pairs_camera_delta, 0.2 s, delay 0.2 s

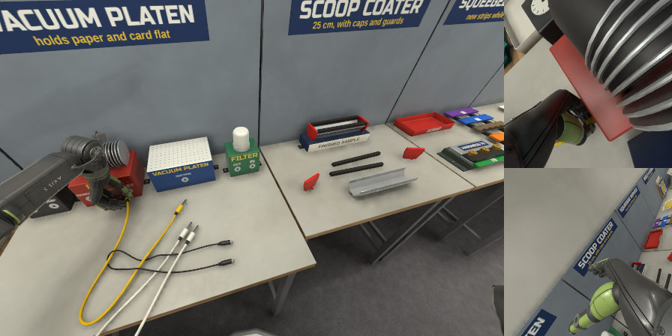R 146 -309 282, -66 -36 66, 74 -44 50, 96, tips 15 -12 123, 21 106 124, 4 106 125, -13 107 122, -28 104 102. L -418 96 673, 48 51 72, 84 -50 -21, 8, tips 15 -39 123, 20 -63 126, 3 -60 126, -13 -56 123, -28 -56 109. Base. Camera 1403, 0 -72 -69

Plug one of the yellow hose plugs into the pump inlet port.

R: position x=+1 y=+1 z=-2 | L: position x=-2 y=-13 z=+8 rotation rx=+0.7 ry=-0.1 rz=+0.0 grip=-8 thumb thumb_x=+7 thumb_y=-43 thumb_z=-29 index index_x=+0 index_y=+29 index_z=-13 middle middle_x=+1 middle_y=+15 middle_z=-7 ring ring_x=+0 ring_y=+1 ring_z=-1 little little_x=+0 little_y=+0 little_z=+0 | base forward=+0 left=+0 turn_left=+0.0
